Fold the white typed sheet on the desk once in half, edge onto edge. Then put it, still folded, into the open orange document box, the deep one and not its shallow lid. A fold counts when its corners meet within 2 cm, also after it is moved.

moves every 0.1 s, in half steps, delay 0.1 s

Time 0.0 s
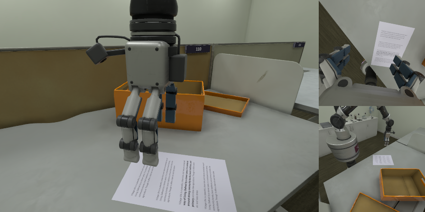C521 R499539313500600500526500596120e558418310

hold
R503504504500506500500
R504510511500514500500
R511516522500524500500
R512522530500532500500
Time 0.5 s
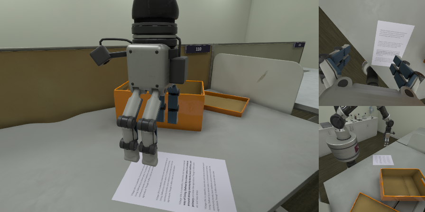C521 R500541315500600500535500594120e557418311

R515526534500538500500
R515528534500540500500
R514528532500538500500
R514530532500538500500
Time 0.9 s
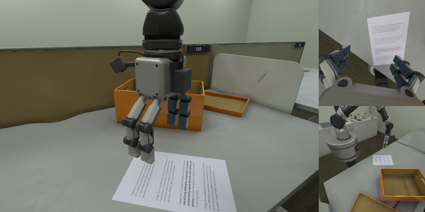C521 R503546321500600500556500583120e557420314

R514530530500538500500
R514530530500538500500
R514530530500538500500
R514532530500540500500
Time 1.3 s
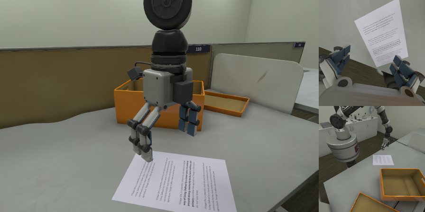C521 R506552327500600500577500564120e555422319

R512532530502540500500
R512534528502538500500
R511536526500538500500
R511536526500538500500
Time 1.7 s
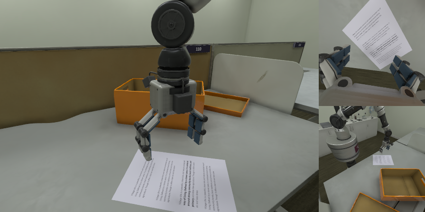C521 R509560334500600500593500537120e553428324

R511536524500538500500
R509536525500538500500
R511538522500538500500
R511540522500538502500
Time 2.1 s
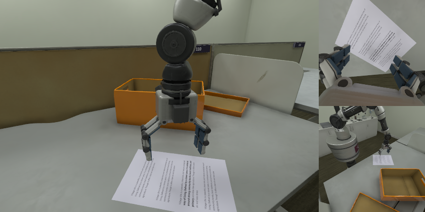C521 R511568339500600499599500510120e552433328

R510538518502536500500
R507534517502534500500
R505528513500528500500
R504522509500522500500
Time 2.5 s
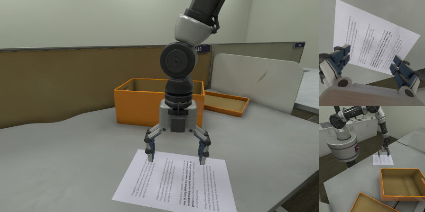C521 R513575342500600500599500486120e550439331

R503514505500514500500
hold
R500502500
hold
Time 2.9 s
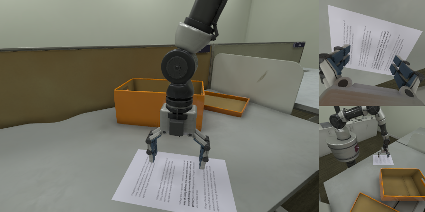C521 R513577343500600500598500480120e550440331

hold
R500504500
R502524498
R502546498
R500556498
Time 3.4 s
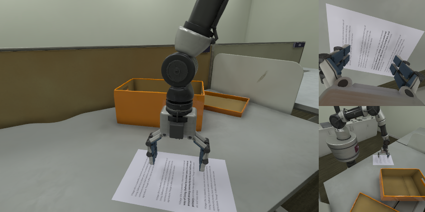C521 R513580343501600500598499480120e550442332

R500552500
R500540500
R500528500
R500518500500500502500
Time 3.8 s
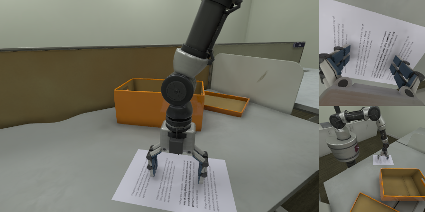C521 R513590343501600500598499480120e547451332

R500510500500500502492
hold
R500500500500500500490
R500498500500500500490
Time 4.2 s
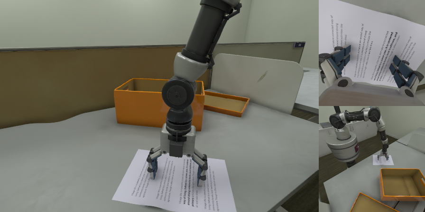C521 R513591343500600500598500480116e547453332

R502500500500500500490
R502500500500500500490
R502500500500500500490
R502500500500500500490
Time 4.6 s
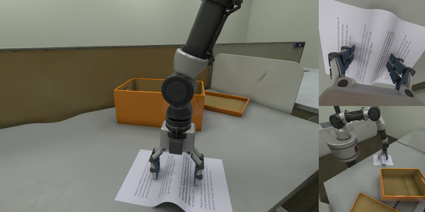C521 R513589343500600500598500480100e547451332

R502500500500500500490
R502498498500500500490
R502500498500500500490
R502498500
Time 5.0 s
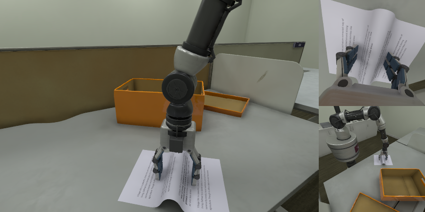C521 R513588342500600500598500480083e548450332

R502498500
hold
hold
R500498500500500500493
R500494500500500500490
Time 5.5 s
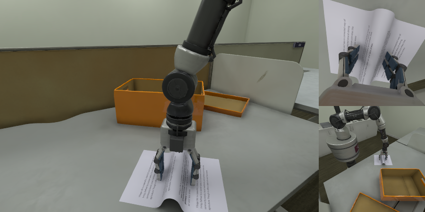C521 R513587342500600500598500480080e548449332

R500490500500500500490
R500486500500500500490
R500482500
R500478500500500500490
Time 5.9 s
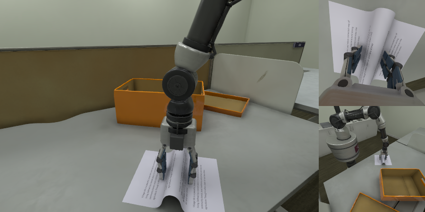C521 R513585342500600500598500480061e548447332

R498470500500500500490
R498464500500500500490
R500456500500500500490
R500450500500500500490
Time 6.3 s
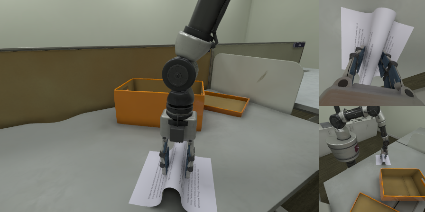C521 R513580342500600500598500480047e549442331

R500444500500500500490
R500440500500500498490
R500442500500500498490
R500448500500500500490
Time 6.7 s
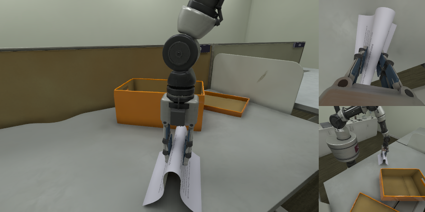C521 R513568342500600500598500480031e553433330

R502464500500500500490
R500476500500500500490
R496492501500500498491
R490504502500500500494
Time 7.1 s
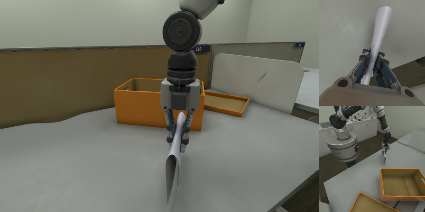C521 R513560342500600500598500480011e556426329

R482510503
R474512505
R463518507
R451526510
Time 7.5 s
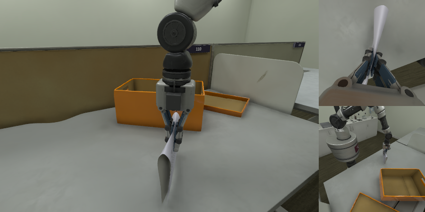C521 R509562343500600500598500480002e553431330

R443536511
R439544512
R441550510
R445548509
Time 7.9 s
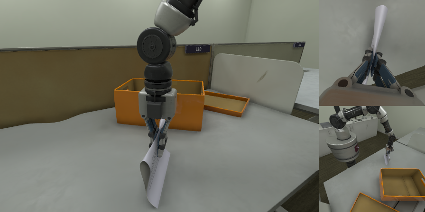C521 R497569346500600500598500480002e548445331

R453540509
R463530507500500502511
R476516505
R486504503500500500524
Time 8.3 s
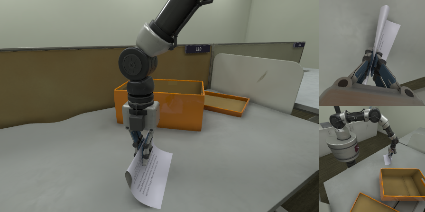C521 R488577347500600500598500480003e546457331

R490496502
R490494502500500500527
R488494502
R486494503500500500523
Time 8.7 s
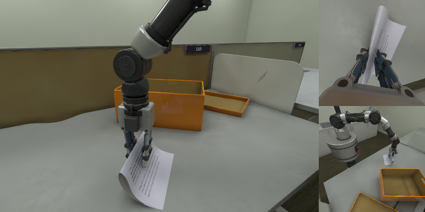C521 R486576348500600500598500480034e546459331

R482494503
R482492503500500502520
R482488503
R484484503500500500522
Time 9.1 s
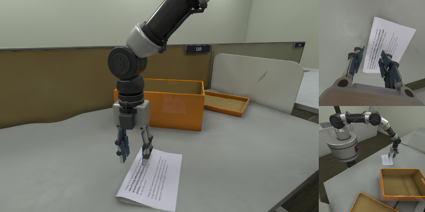C521 R483575349500600500598500480056e546461331

R488484502
R494486501500500500517
R500488500
R502492500500492500518
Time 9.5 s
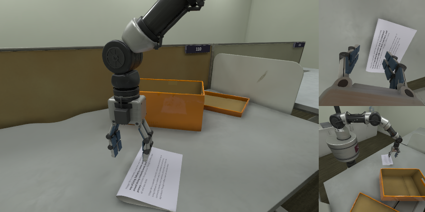C521 R481572349500600500598500480084e546460331

R502496500500456500500
R502498500500416500518
R500498500500392500500
R500500500500384500518
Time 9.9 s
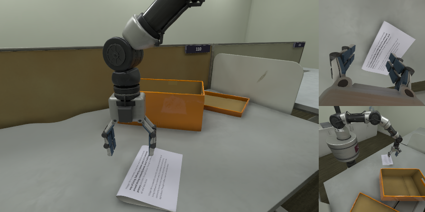C521 R481571349500600500600500509102e546459331

R500502500500382500500
R500502500500384500500
R500500500500394500500
R500500500500408500500
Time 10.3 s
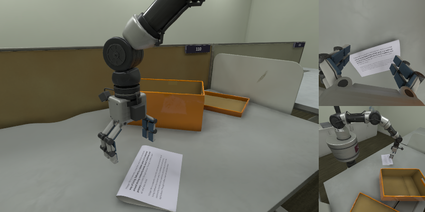C521 R481571349500600500561500579120e546459331

R500500500500442500500
R500500500500474500500
hold
R500500500500500500500
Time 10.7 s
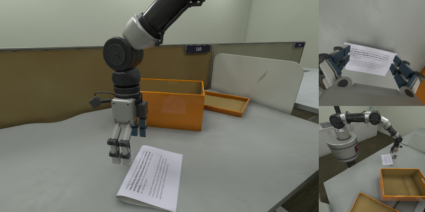C521 R481571349500600500520500598120e546459331

hold
hold
R514522497
R529544494
R540558494
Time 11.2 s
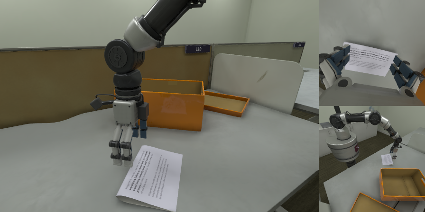C521 R483574349500600500520500598120e546459331

R534554495
R522554496
R508550498
R502544500
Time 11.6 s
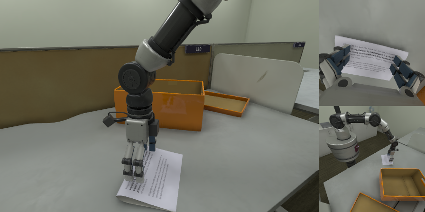C521 R489586347500600500520500598120e545465331

R500532500
R500520500
R500512500500500500492
hold
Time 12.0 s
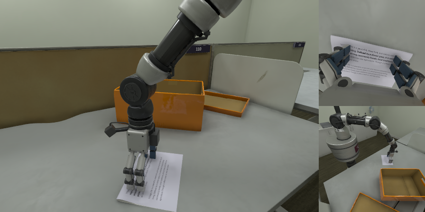C521 R489591348500600500520500598120e545470331

R500502500500500500490
R500500500
R502500500500500500490
R504500499500500500490
